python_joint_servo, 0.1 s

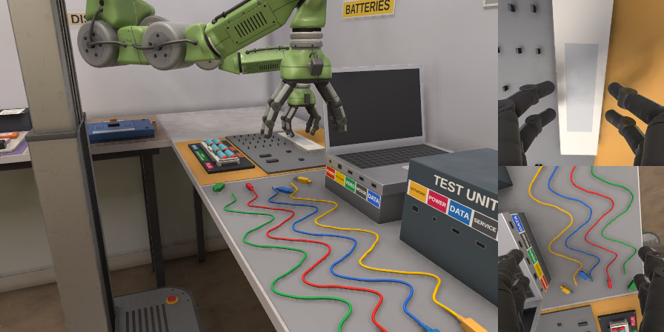R joints 41 -19 95 39 115 154 -95, 391 -469 185, 0 0 -100, -98 19 0, 126, tips 18 -74 147, 18 74 147, -18 74 147, -18 -74 147. L joints -17 38 17 40 39 -117 -123, 627 34 44, 0 0 -100, 100 2 0, 60, tips 18 38 147, 18 -38 147, -18 -38 147, -18 39 147. Torso joints 782. Base. Camera 70 -1122 356, 29 90 -33, 95 -31 -1
right.servo_j([0.721, -0.323, 1.657, 0.676, 2.009, 2.683, -1.660])
right.gripper.move(0.126)
right.move_thumb(0.018, -0.074, 0.147)
right.move_index(0.018, 0.074, 0.147)
right.move_middle(-0.018, 0.074, 0.147)
right.move_ring(-0.018, -0.074, 0.147)
left.servo_j([-0.290, 0.667, 0.293, 0.698, 0.683, -2.040, -2.145])
left.gripper.move(0.060)
left.move_thumb(0.018, 0.038, 0.147)
left.move_index(0.018, -0.038, 0.147)
left.move_middle(-0.018, -0.038, 0.147)
left.move_ring(-0.018, 0.039, 0.147)
torso.move(0.782)
base.move(0.000, 0.000, 0.000)

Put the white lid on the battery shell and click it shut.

right.servo_j([0.720, -0.318, 1.653, 0.673, 2.009, 2.682, -1.659])
left.servo_j([-0.294, 0.672, 0.281, 0.694, 0.672, -2.020, -2.152])
left.gripper.move(0.061)
left.move_middle(-0.018, -0.039, 0.147)
